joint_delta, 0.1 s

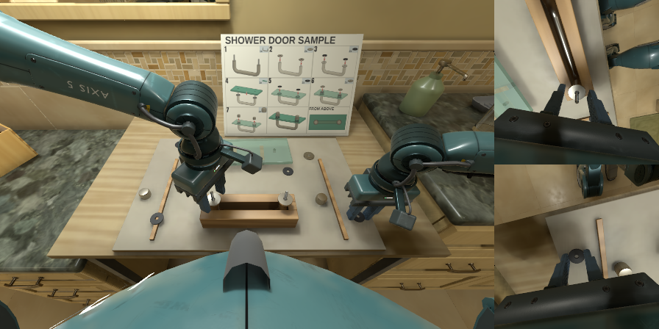R joints 106 66 -123 130 -97 72 -118, 336 -261 24, 0 0 -100, -1 100 0, 28. L joints 115 26 -116 122 -77 67 -32, 341 71 89, 0 0 -100, -86 50 0, 42. Torso joints 322. Base. Head 0 48. Camera 108 0 449, 67 0 -74, 0 -100 0

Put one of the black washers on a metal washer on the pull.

R518494518506528522506496 L514513520498524523450500 B500500500
